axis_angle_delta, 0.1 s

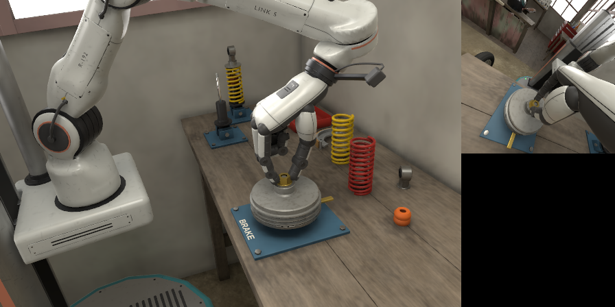R 435 -308 120, -3 2 -100, -98 18 4, 5, tips 22 47 176, 22 85 178, 9 63 96, -14 58 85, -30 57 77. Base. Camera 138 -856 497, 29 84 -46, 92 -38 -11

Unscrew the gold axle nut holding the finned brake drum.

position: 0.0 0.0 0.0; rotation: -0.01 0.01 1.00 26.1; gripper: 0.0; thumb: 0.1 1.5 -0.5; index: 0.3 -1.7 -0.5; middle: 0.0 0.0 -0.4; ring: 0.0 0.1 -0.4; little: 0.0 0.1 -0.3
base: 0.0 0.0 0.0
